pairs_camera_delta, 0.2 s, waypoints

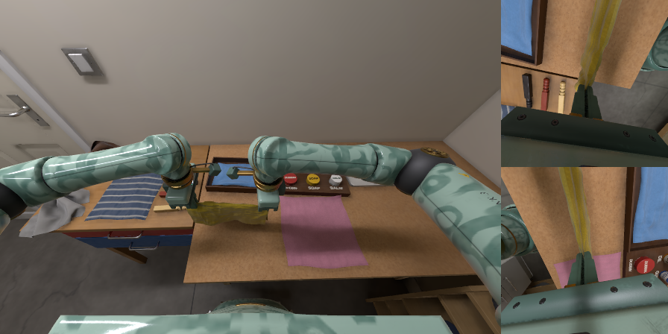R 40 112 494, -1 65 76, -3 -76 65, 2. L -170 109 498, 0 66 75, 2 75 -66, 3. Base. Head 0 49. Camera 592, 0 -66 -75

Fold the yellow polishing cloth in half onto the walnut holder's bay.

R: position x=+0 y=-11 z=-11 rotation rx=-0.1 ry=+0.1 rz=-0.1 grip=+1 | L: position x=+0 y=-11 z=-11 rotation rx=-0.1 ry=-0.1 rz=+0.1 grip=+1 | base forward=+0 left=+0 turn_left=+0.0
